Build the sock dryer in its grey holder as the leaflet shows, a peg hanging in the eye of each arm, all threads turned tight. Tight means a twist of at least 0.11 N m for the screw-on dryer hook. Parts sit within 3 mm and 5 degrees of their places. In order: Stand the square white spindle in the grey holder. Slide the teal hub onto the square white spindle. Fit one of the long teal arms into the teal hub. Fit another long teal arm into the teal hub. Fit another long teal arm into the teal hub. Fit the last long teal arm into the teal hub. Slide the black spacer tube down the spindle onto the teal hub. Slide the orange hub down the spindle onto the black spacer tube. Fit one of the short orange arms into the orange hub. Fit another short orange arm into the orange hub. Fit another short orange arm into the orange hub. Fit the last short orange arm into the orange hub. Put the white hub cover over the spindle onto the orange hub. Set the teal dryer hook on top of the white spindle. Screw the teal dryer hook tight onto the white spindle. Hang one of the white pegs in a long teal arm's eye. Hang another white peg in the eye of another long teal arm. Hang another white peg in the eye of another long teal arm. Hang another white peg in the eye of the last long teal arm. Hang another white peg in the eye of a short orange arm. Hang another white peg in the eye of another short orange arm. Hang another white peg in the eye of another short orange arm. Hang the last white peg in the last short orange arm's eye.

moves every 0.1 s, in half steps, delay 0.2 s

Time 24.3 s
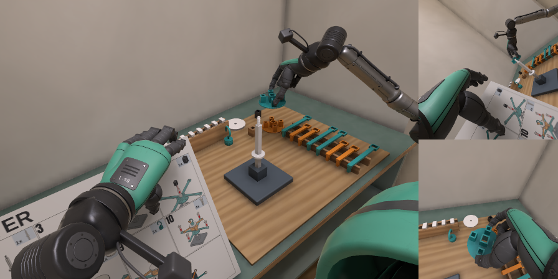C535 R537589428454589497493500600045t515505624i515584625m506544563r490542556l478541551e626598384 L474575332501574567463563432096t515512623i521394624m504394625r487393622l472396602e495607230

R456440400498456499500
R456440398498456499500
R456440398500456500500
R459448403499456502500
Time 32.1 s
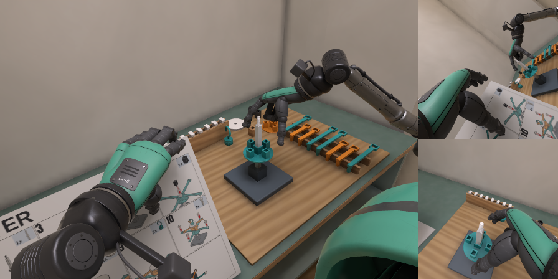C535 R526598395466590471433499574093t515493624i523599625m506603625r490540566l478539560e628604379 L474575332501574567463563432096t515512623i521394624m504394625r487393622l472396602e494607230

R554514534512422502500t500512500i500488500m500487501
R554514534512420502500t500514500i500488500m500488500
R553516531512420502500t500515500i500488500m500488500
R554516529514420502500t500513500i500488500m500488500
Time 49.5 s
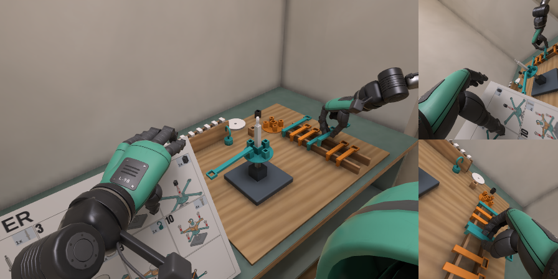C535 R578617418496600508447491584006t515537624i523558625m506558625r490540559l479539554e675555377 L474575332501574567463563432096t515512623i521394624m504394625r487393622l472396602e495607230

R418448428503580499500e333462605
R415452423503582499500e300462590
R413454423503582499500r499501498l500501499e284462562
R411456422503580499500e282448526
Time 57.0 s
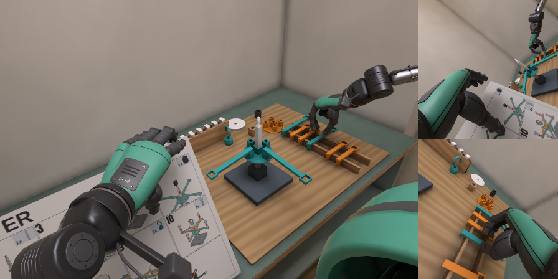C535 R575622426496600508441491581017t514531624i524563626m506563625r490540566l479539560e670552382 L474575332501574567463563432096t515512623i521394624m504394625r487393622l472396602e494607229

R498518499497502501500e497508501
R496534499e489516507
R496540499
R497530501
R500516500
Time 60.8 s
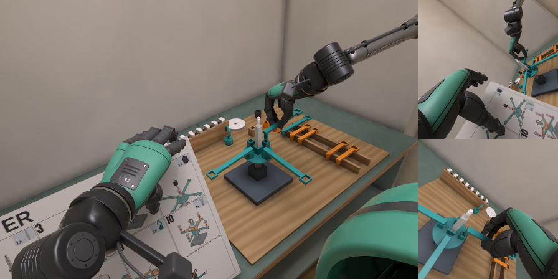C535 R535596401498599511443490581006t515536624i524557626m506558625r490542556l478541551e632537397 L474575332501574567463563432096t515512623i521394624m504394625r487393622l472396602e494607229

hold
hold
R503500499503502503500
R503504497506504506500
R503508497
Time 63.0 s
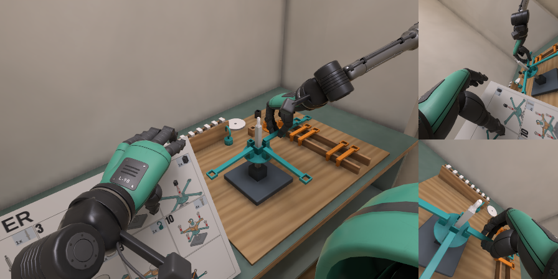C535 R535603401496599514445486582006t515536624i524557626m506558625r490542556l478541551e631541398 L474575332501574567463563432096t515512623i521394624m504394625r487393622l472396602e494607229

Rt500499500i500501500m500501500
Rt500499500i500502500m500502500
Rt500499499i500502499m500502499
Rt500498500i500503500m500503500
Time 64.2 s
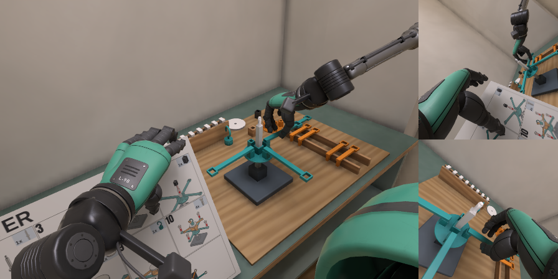C535 R535601400496599514445486582018t515530624i524563626m506563625r490541561l478539556e632540398 L474575332501574567463563432096t515512623i521394624m504394625r487393622l472396602e494607229

R499496571498500499500r500500502e518500497
R497522596496498499500r500500502l501500501e515516500
R503536610496498501500r500500502l501500501e516520501
R515544612497498501500r500500502
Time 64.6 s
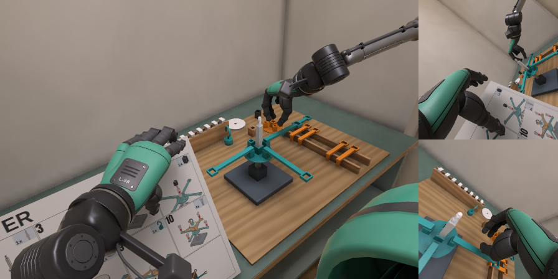C535 R535599412496599513445487582018t515530624i524563626m506563625r490541564l478540558e634540398 L474575332501574567463563432096t515512623i521394624m504394625r487393622l472396602e494607229

R535548603497498501500r500500502l500499501
R553550592497498501500
R571552581497498501500
R584554568497498501500e559524485
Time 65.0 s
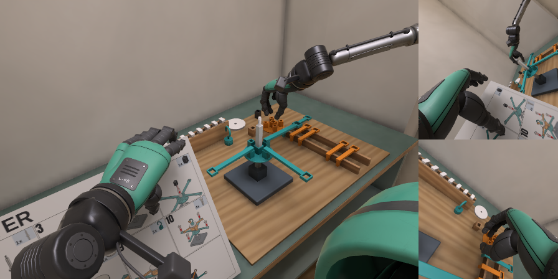C535 R541608433496599510443490582018t515530624i524563626m506563625r490540566l478539559e640545397 L474575332501574567463563432096t515512623i521394624m504394625r487393622l472396602e494607229

R583550557l501500500e551518484
R573542548
R551534533498500499500
R526524517
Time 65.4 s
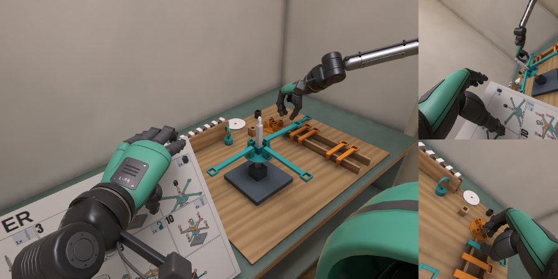C535 R556618445495600508442491581018t515530624i524563626m506563625r490540566l479539560e650549394 L474575332501574567463563432096t515512623i521394624m504394625r487393622l472396602e494607229

R507514504
R502506501
R500504500
hold
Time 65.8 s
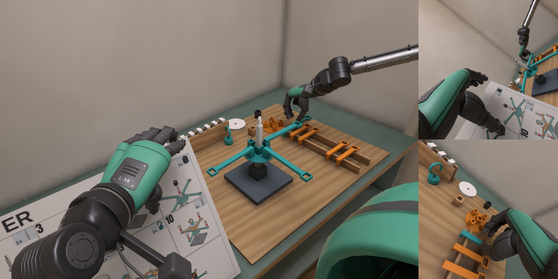C535 R560622447496600507442491581018t515530624i524563626m506563625r490540566l479539560e652550394 L474575332501574567463563432096t515512623i521394624m504394625r487393622l472396602e494607229

hold
hold
R498514499500498500500
R498530499499498502500
R500536500
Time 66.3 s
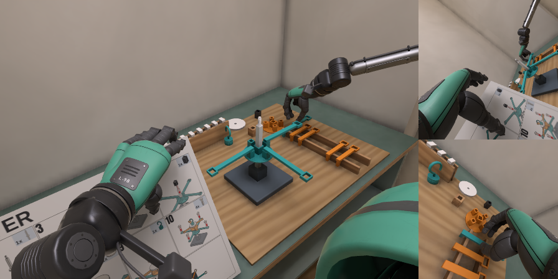C535 R560622447496600508443491581018t515530624i524563626m506563625r490540566l479539560e651551394 L474575332501574567463563432096t515512623i521394624m504394625r487393622l472396602e494607229

R500528500
R498516499
hold
R500500500
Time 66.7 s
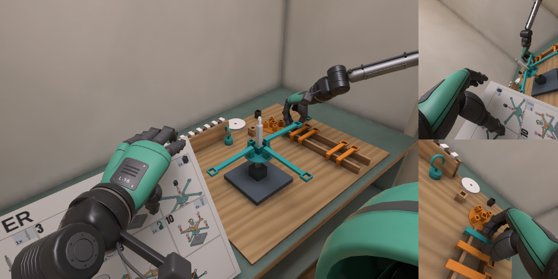C535 R560629447495600507442491581018t515530624i524563626m506563625r490540566l479539560e650553395 L474575332501574567463563432096t515512623i521394624m504394625r487393622l472396602e494607229

hold
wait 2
Rt500502501i500495500m500497500
Rt500504501i500493500m500495500
Ri500493499m500495500
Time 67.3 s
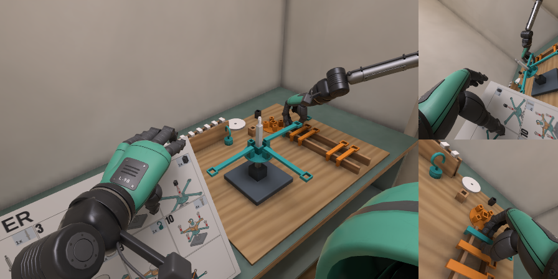C535 R559629447495600507442491581016t515531625i524561626m506562626r490540566l479539560e650553395 L474575332501574567463563432096t515512623i521394624m504394625r487393622l472396602e494607229

Rt500506500i499493500m500494500
Rt500502499i499498499m500494499
Rt501507498i499497499m500498499
Rt502517494i498493496m499494496r500500498l500500498
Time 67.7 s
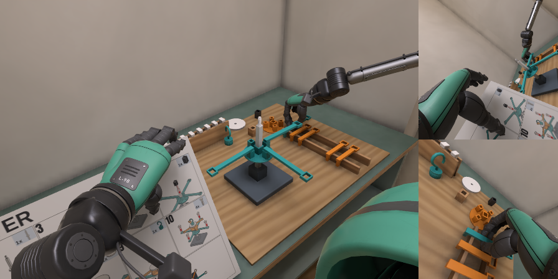C535 R559629447495600507442491581009t515533625i524556627m507557626r490540566l479539560e650553395 L474575332501574567463563432096t515512623i521394624m504394625r487393622l472396602e494607229

Rt503527490i498489496m499491495r500500497
R500496500t503528489i497487495m499489494l501500497
R500476500r500500497
R500454500t503526489i497486494m499488494r500500497l501501497
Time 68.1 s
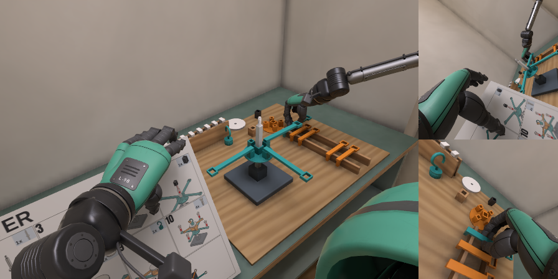C535 R559629447495600507442491581007t515535625i524557626m506557625r490540564l479539557e650553395 L474575332501574567463563432096t515512623i521394624m504394625r487393622l472396602e494607229

R497440497500496500500e510476495
R488438490501490498500r500500497l500500498
R464442468501466498500l500500498
R438446445501440496500
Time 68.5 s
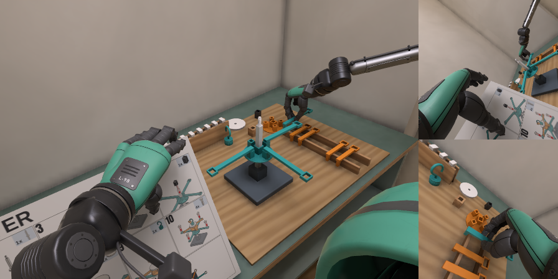C535 R559619447495600507440491579006t515536624i523557626m506557625r490540561l479540555e652549394 L474575332501574567463563432096t515512623i521394624m504394625r487393622l472396602e494607229

R419446431501424496500t502525489r500501497l500501498
R416446428501420496500
R414450427501420498500
R414452425501418498500e436488518
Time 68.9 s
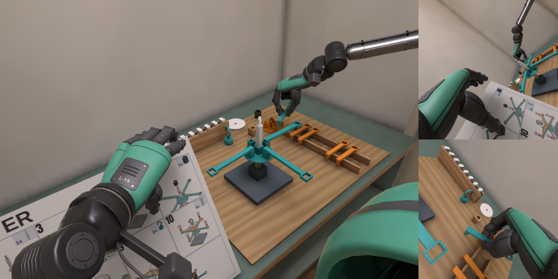C535 R545608434495600506410493544006t514535624i523556626m506557625r490541558l479540552e647546395 L474575332501574567463563432096t515512623i521394624m504394625r487393622l472396602e494607229

R413456423501420496500r500501499l500501499
R411456422503420499500
R410464419501420498500
R411466422503422499500r499501499
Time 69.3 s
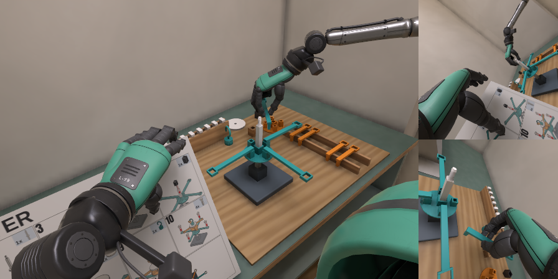C535 R528599419495600504401495489006t514535624i523556625m506557625r490542557l478541551e633545399 L474575332501574567463563432096t515512623i521394624m504394625r487393622l472396602e495606229

R423476432503432499500e398506499
R441486448502448501500
R467500471500470500500
R488512490
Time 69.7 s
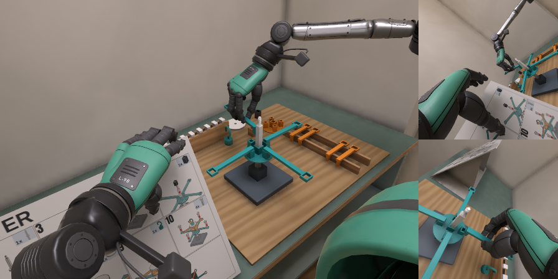C535 R512594405494600502416496445006t514535624i523556625m506557625r490542556l478542551e614546399 L474575332501574567463563432096t515512623i521394624m504394625r487393622l472396602e495607229

R502512501
R504506501
hold
hold
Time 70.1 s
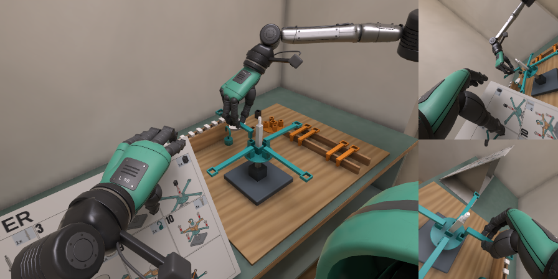C535 R511596404494600502419496441006t514535624i523556625m506557625r490542556l478542551e611548399 L474575332501574567463563432096t515512623i521394624m504394625r487393622l472396602e495607229

hold
R500500500
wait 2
R503504505493502502500
R506508508489504503500
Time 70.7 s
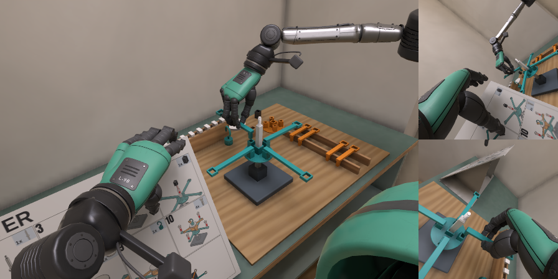C535 R511596404494600502419496441006t514535624i523556625m506557625r490542556l478542551e611548399 L474575332501574567463563432096t515512623i521394624m504394625r487393622l472396602e495607229

R506510508489504501500
R503508503496502501500
R500508500
R501512498
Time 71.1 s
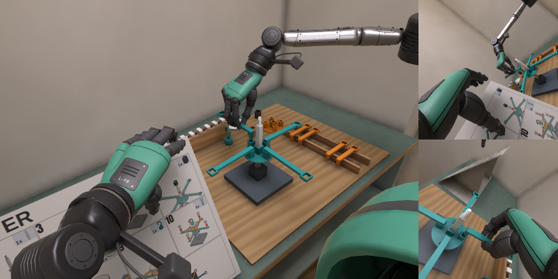C535 R511598405493600496418492443006t514535624i523556625m506557625r490542556l478542551e612550399 L474575332501574567463563432096t515512623i521394624m504394625r487393622l472396602e495607229

R501510498
R501508498
hold
hold
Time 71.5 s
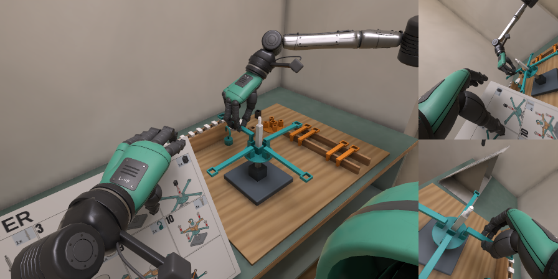C535 R511600405493600496418492443006t514535624i523556625m506557625r490542556l478542551e612551399 L474575332501574567463563432096t515512623i521394624m504394625r487393622l472396602e495607229

hold
R500508500
R502518501
R502520501
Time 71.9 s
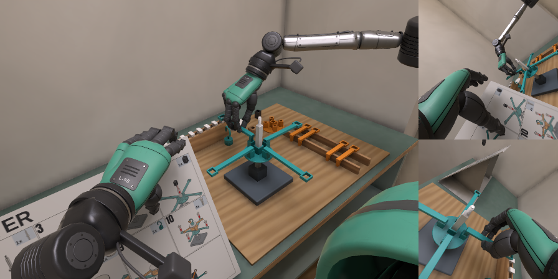C535 R511600405493600496418492443006t514535624i523556625m506557625r490542556l478542551e612552399 L474575332501574567463563432096t515512623i521394624m504394625r487393622l472396602e495607229

R500512500t502525490r500501500
R500506500
R500504500
hold
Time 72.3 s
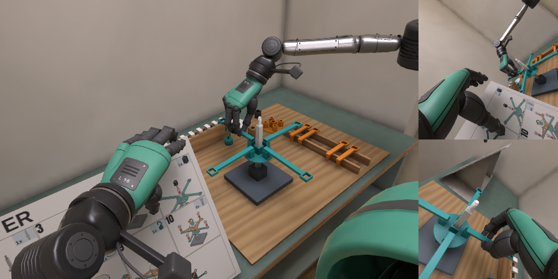C535 R511604405493600496418492443006t514535624i523556625m506557625r490543556l478542551e612553399 L474575332501574567463563432096t515512623i521394624m504394625r487393622l472396602e495607229

hold
hold
Rt501513496i499493497m500494497
Rt500501500i500499500m500499500
Rt500499500i500501500m500501500
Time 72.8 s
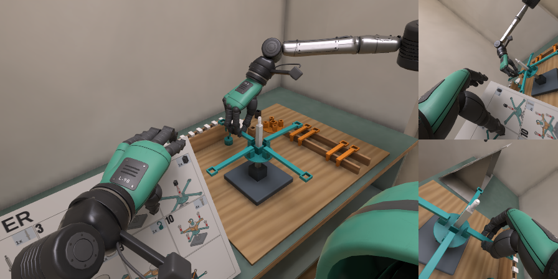C535 R511604405493600496418492443007t514535624i523556625m506557625r490543556l478542551e612553399 L474575332501574567463563432096t515512623i521394624m504394625r487393622l472396602e495607229

Rt500499500i500502500m500502500
Rt500499500i500502500m500502500
Rt500498500i500503500m500503500
Rt501496499i500505500m500504500r500498503l500499503
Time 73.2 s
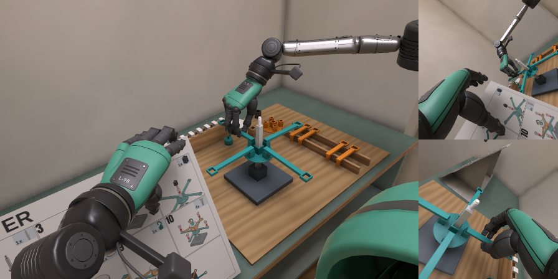C535 R511604405493600496418492443011t514533625i523558626m506559625r490543556l478542551e612553399 L474575332501574567463563432096t515512623i521394624m504394625r487393622l472396602e495607229

Rt501498500r500499503
Rt501499500i501503500r500498507l501498506
hold
R500488500r500500504l500500503
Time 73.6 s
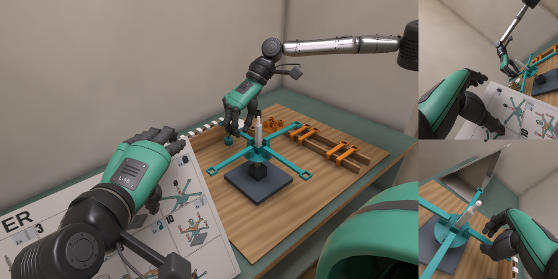C535 R511604405493600496418492443018t514530625i523563626m506563625r490541561l478540556e612553399 L474575332501574567463563432096t515512623i521394624m504394625r487393622l472396602e495607229

R502470501r500500502l500500502e502480501
R502456501r500500502l500500502
R502456501
R502468501
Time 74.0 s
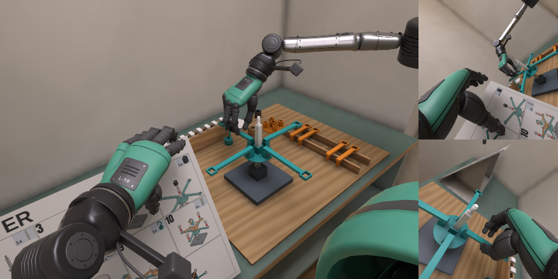C535 R512599405493600496418492443018t515530625i524563626m506563625r490541564l478540558e612550399 L474575332501574567463563432096t515512623i521394624m504394625r487393622l472396602e494607229

R502484501r500499501
hold
hold
hold
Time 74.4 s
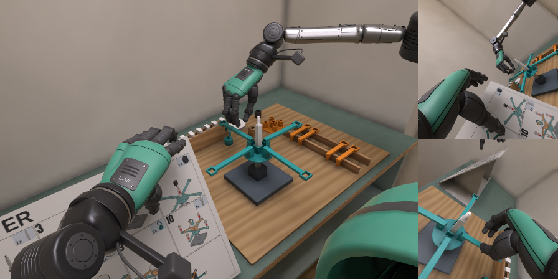C535 R512595405493600496418492443018t515530625i524563626m506563625r490540566l478539559e612549399 L474575332501574567463563432096t515512623i521394624m504394625r487393622l472396602e494607229

hold
Rt500499500i500502500
Rt500490502i499512503m500493494
Rt500475502i496527502m499481476
Rt500464500i493535499m500482461
Rt501467497i494530496m500489459
Ri495517496m501498473
